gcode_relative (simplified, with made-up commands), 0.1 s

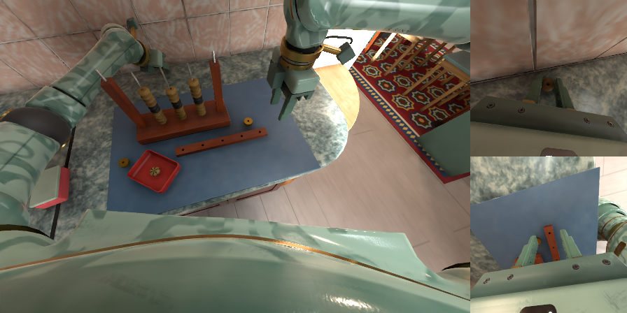R 438 -87 122, -1 1 -100, -95 -32 1, 46. L 723 337 19, 67 -5 -74, -8 -100 0, 25. Base. Camera 147 4 425, 44 3 -90, 7 -100 0

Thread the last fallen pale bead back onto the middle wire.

T2 G91 G1 X-0.2 Y0.0 Z3.1 A0.0 B0.0 C0.0 S19.5
